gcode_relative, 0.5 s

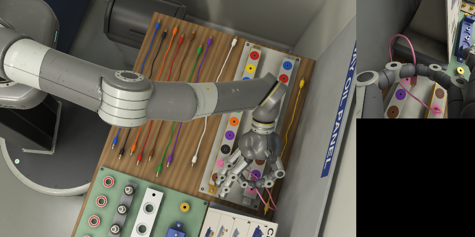R 744 -246 143, 3 -80 -61, -99 -11 10, 0, tips 0 -13 158, 30 94 176, 0 7 161, -30 95 176. Base. Camera 540 -367 1408, -2 23 -97, 100 9 0

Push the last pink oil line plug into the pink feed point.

G91 G1 X9.5 Y-26.7 Z-44.2 A-2.6 B-1.8 C-2.0 S0.0
